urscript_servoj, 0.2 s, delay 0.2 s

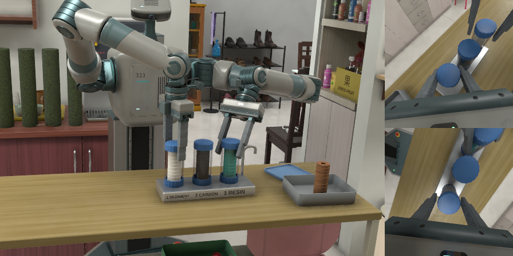R joints 127 17 -128 94 -54 67 138, 616 -89 138, 0 0 -100, 99 16 0, 72. L joints 87 41 -75 113 -100 70 21, 645 77 133, 36 -45 -82, -78 -62 0, 58. Torso joints 623. Camera 1901 -567 607, -89 37 -28, 37 93 4
servoj([2.2117, 0.3047, -2.2280, 1.6399, -0.9397, 1.1702, 2.4057]) # right
rq_move(112) # right
servoj([1.5209, 0.7097, -1.3090, 1.9685, -1.7378, 1.2190, 0.3706]) # left
rq_move(139) # left
set_torso([0.623])

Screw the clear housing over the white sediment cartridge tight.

servoj([2.1202, 0.3582, -2.0773, 1.6357, -1.0568, 1.2833, 1.5692]) # right
servoj([1.5205, 0.7089, -1.3087, 1.9693, -1.7348, 1.2184, 0.3691]) # left
rq_move(147) # left
